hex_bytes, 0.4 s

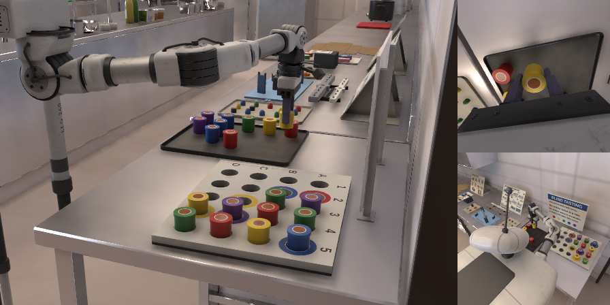R 174 399 1395, 0 100 0, -30 -1 -96, 41. Base. Camera 487, 1 34 94, 100 -2 0

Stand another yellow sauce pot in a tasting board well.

7EAC89743800800800B69800800800
